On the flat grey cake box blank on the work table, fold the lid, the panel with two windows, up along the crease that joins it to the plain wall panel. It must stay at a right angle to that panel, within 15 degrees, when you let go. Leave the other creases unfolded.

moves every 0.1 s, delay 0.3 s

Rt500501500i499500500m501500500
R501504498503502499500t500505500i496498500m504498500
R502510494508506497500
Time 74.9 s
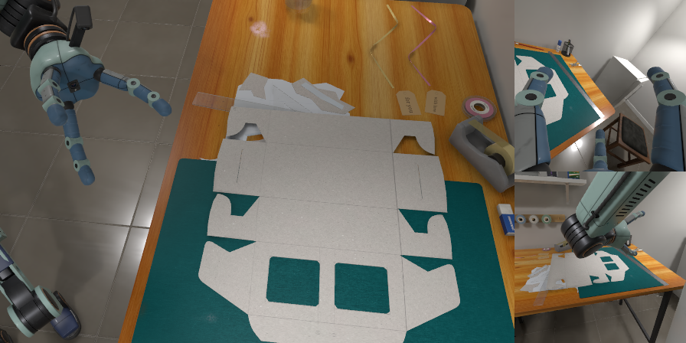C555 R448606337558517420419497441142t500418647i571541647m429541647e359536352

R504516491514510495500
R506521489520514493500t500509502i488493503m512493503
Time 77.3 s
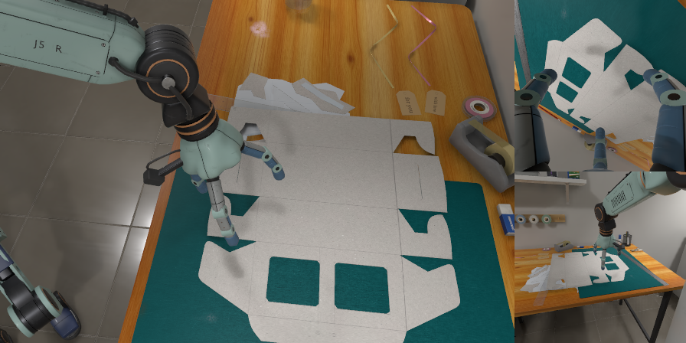C555 R494648340535593491521502598136t500424647i566538647m434538646e388563342

R534515490519521489500
R525522492514515493500
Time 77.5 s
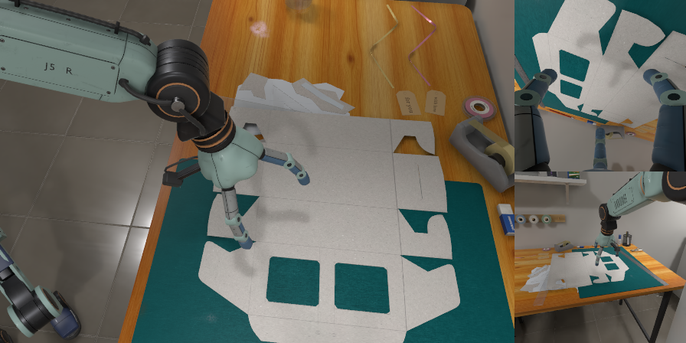C555 R501649340541591497534488593136t500424647i566538647m434538646e392569340

R516524495508508496500
R507522497503504499500
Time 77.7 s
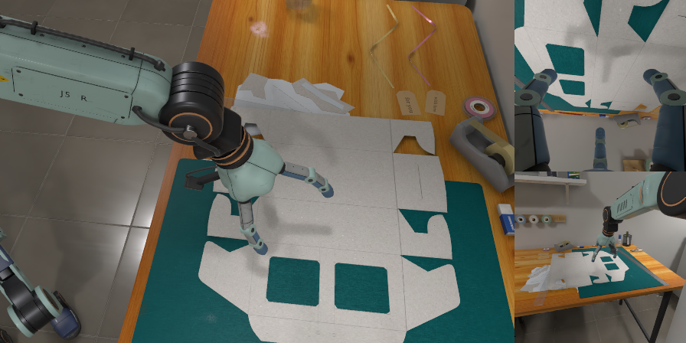C555 R511653337548587504549469581136t500424647i566538647m434538646e395575338

R502513499501501500500
R500505500
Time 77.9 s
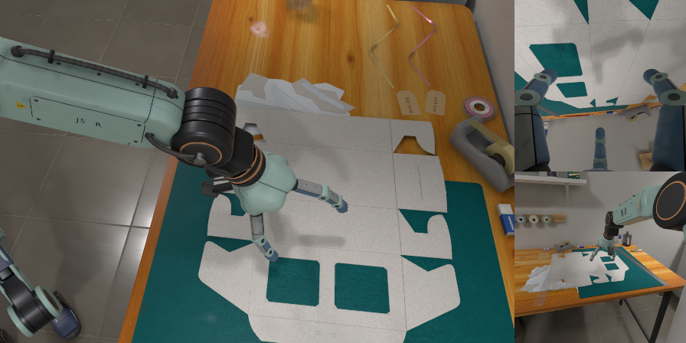C555 R513658337550586505553465577136t500424647i566538647m434538646e397581337

hold
hold
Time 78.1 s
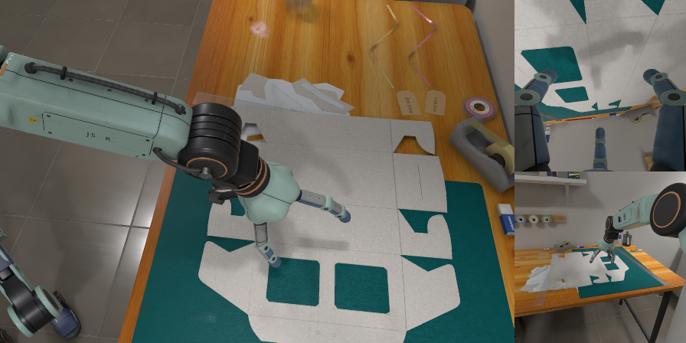C555 R514660336550587506553464577136t500424647i566538647m434538646e398584337

R501506502
R501512504
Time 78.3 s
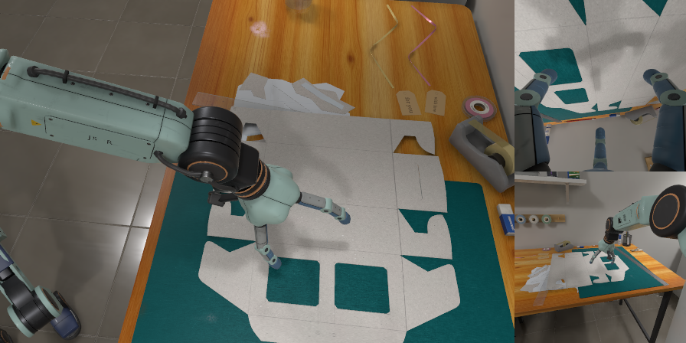C555 R514660336550586506553464577136t500424647i566538647m434538646e398583337

R501516505
R502516504
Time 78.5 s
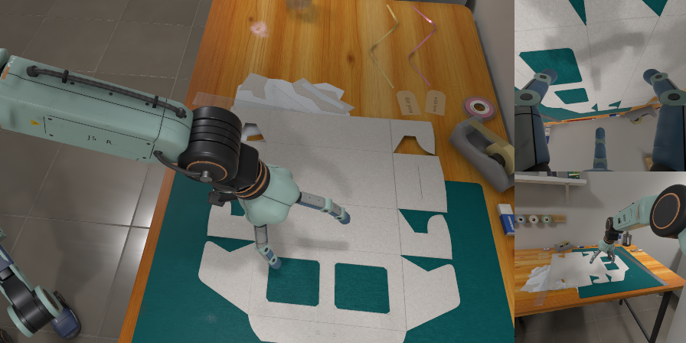C555 R514661337550587506553464577136t500424647i566538647m434538646e399584337

R501511503
R500506501
